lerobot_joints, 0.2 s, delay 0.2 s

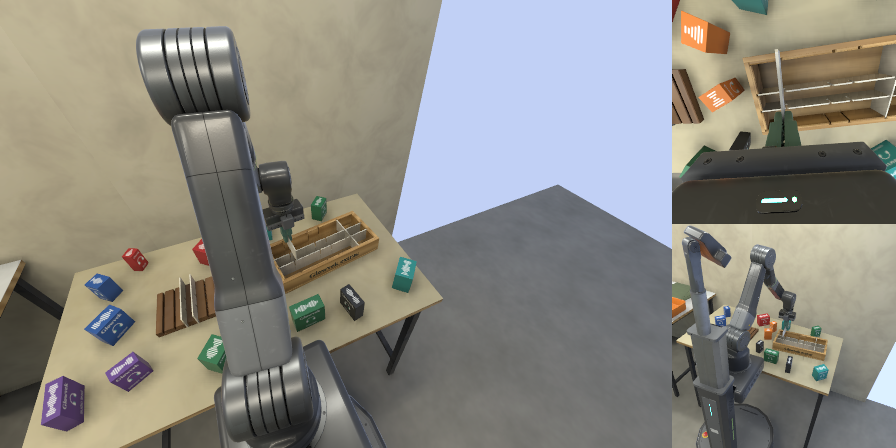R joints 11 39 97 0 45 -14, 487 -152 155, 0 0 -100, 4 -100 0, 2. Torso joints 524. Base. Camera -94 -37 769, 64 -32 -70, -44 -90 0
{"j1.pos": 11.5, "j2.pos": 38.7, "j3.pos": 96.7, "j4.pos": 0.2, "j5.pos": 44.6, "j6.pos": -13.9, "grip.pos": 2, "t1.pos": 523.6, "forward.pos": 0.0, "left.pos": 0.0, "turn_left.pos": 0.0}

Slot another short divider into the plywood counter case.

{"j1.pos": 24.0, "j2.pos": 44.3, "j3.pos": 87.4, "j4.pos": -0.5, "j5.pos": 48.2, "j6.pos": -28.0, "grip.pos": 0, "t1.pos": 523.5, "forward.pos": -0.1, "left.pos": 0.0, "turn_left.pos": 0.0}
